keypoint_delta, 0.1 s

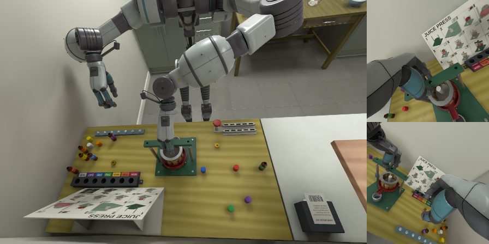R -395 531 514, 0 100 -3, -2 -3 -100, 41, tips 21 27 153, 34 89 154, 9 88 155. L -145 649 337, -1 100 0, 2 0 100, 23, tips 21 -36 153, 34 -79 154, 9 -80 154. Base. Camera 899, -10 82 56, 99 13 0

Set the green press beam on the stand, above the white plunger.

R500500500500499496500499505t500500500i500500500m500500500 L500504500500500485500500515t503473491i498515495m499513495 B500500500
